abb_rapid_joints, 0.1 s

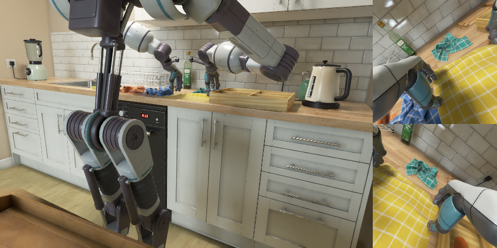R joints 63 37 -67 110 27 -82 66, 677 -69 954, 1 -1 -100, 100 -1 1, 55, tips 21 20 153, 30 96 155, 6 96 154. L joints 108 46 -124 111 40 -54 90, 683 179 953, 1 1 -100, -100 0 -1, 55, tips 21 -20 153, 30 -96 155, 6 -96 155. Torso joints 552. Base. Camera -654 -606 1128, 86 45 -25, 47 -88 3
T_ROB_R: MoveAbsJ [63.1,37.0,-67.2,110.1,27.5,-82.3,65.7], vmax, fine, tool0;
T_ROB_R: g_MoveTo 55.4;
T_ROB_R: Set_thumb [21.4,20.2,153.0];
T_ROB_R: Set_index [30.2,95.7,154.9];
T_ROB_R: Set_middle [6.0,96.3,154.4];
T_ROB_L: MoveAbsJ [107.8,45.9,-123.9,111.3,39.8,-53.6,89.8], vmax, fine, tool0;
T_ROB_L: g_MoveTo 55.4;
T_ROB_L: Set_thumb [21.3,-19.9,153.4];
T_ROB_L: Set_index [29.5,-95.6,154.5];
T_ROB_L: Set_middle [5.7,-95.7,154.6];
Set_torso [552.0];
Set_base [0.0,0.0,0.0];

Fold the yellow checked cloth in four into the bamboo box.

T_ROB_R: MoveAbsJ [62.2,37.1,-67.8,110.0,26.7,-81.7,66.1], vmax, fine, tool0;
T_ROB_R: g_MoveTo 55.9;
T_ROB_R: Set_thumb [21.5,19.7,153.1];
T_ROB_R: Set_index [30.2,96.0,155.0];
T_ROB_R: Set_middle [5.9,96.2,153.9];
T_ROB_L: MoveAbsJ [106.3,45.9,-123.9,111.1,38.5,-53.5,90.5], vmax, fine, tool0;
T_ROB_L: g_MoveTo 55.5;
T_ROB_L: Set_thumb [21.5,-19.2,153.8];
T_ROB_L: Set_index [29.6,-94.9,154.5];
T_ROB_L: Set_middle [5.7,-96.8,154.6];
Set_base [0.0,0.1,0.0];
